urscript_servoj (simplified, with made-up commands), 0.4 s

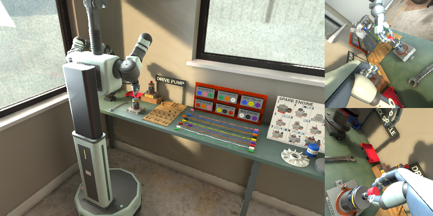R joints 121 -6 38 127 35 38 10, 403 -19 940, 1 0 -100, 94 33 1, 16, tips 13 25 105, 20 53 105, 5 54 105, -8 36 48. L joints 111 44 54 86 37 -40 -121, 518 196 1013, 1 0 -100, -5 100 0, 81, tips 13 10 103, 18 -89 104, 3 -89 105, -11 -90 102. Torso joints 819. Base. Camera -927 -934 1638, 79 40 -46, 46 -89 2
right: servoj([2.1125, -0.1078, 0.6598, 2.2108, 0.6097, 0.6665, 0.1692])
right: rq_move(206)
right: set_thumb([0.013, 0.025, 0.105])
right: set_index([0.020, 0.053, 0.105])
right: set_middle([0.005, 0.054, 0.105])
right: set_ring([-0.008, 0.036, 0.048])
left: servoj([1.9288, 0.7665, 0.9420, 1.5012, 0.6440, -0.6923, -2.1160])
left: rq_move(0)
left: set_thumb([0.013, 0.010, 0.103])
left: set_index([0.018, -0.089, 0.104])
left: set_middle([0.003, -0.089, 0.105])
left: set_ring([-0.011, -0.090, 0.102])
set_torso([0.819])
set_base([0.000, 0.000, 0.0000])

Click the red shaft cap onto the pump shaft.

right: servoj([2.0755, -0.1172, 0.6396, 2.1903, 0.5981, 0.6903, 0.1582])
right: rq_move(253)
right: set_thumb([0.013, 0.034, 0.102])
right: set_index([0.020, 0.049, 0.104])
right: set_middle([0.005, 0.049, 0.104])
set_base([0.000, 0.000, 0.0001])
